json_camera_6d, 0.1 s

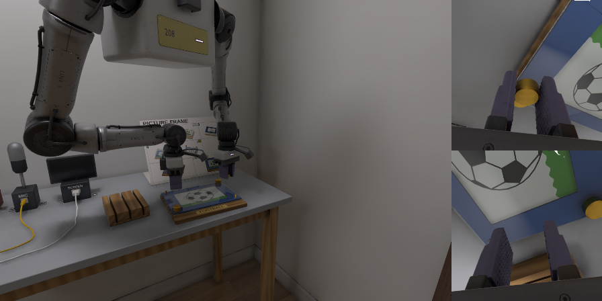R -175 115 829, 1 97 24, 24 24 -94, 36. L 4 94 944, 1 97 24, -69 18 -70, 24. Base. Camera 398, 0 -97 -25
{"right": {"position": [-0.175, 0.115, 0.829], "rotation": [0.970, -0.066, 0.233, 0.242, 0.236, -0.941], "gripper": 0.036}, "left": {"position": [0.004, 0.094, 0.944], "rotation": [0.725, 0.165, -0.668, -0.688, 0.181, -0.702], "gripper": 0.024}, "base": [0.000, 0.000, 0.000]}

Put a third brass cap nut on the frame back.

{"right": {"position": [-0.190, 0.100, 0.891], "rotation": [0.794, -0.155, 0.588, 0.608, 0.192, -0.770], "gripper": 0.036}, "left": {"position": [0.023, 0.103, 0.904], "rotation": [0.951, 0.068, -0.302, -0.309, 0.242, -0.920], "gripper": 0.000}, "base": [0.000, 0.000, 0.000]}
